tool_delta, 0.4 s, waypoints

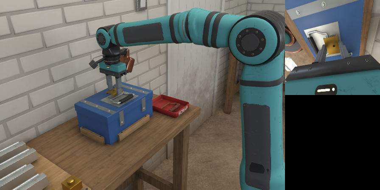R -135 439 989, 0 100 0, -78 0 62, 39. Camera 603, -2 43 90, 100 4 0

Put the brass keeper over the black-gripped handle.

R500500509500500500490
